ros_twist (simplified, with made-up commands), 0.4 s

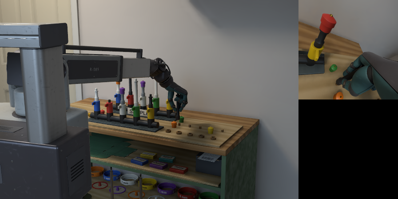R 771 -229 929, 0 0 -100, 65 -76 0, 5, tips 16 37 122, 23 58 122, 6 57 123, -8 28 67, -16 30 58. Base. Camera -927 -699 1384, 92 33 -23, 33 -94 -1

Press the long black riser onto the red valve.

twist: {linear: {x: 0.045, y: 0.177, z: 0.084}, angular: {x: 0.00, y: 0.00, z: 0.00}}
gripper: {position: 0.000}
thumb: {thumb_x: 0.000, thumb_y: 0.000, thumb_z: 0.000}
index: {index_x: 0.000, index_y: 0.000, index_z: 0.000}
middle: {middle_x: 0.000, middle_y: 0.000, middle_z: 0.000}
ring: {ring_x: 0.000, ring_y: 0.001, ring_z: -0.007}
little: {little_x: 0.000, little_y: 0.000, little_z: 0.000}
cmd_vel: {linear: {x: 0.000, y: 0.000}, angular: {z: 0.000}}
